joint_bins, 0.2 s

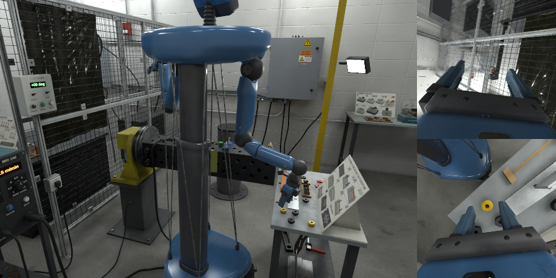R joints 93 -10 91 3 -94 13, 83 -444 65, 7 23 -97, 96 -27 0, 54. L joints 60 35 135 1 -105 0, 346 677 670, 46 78 -42, -86 50 0, 94. Torso joints 769. Base. Camera -1107 -709 791, 81 50 -31, 53 -85 1

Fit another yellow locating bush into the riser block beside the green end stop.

129 132 112 128 140 127 145 128 128 128 128 128 128 255 128 128 128 128
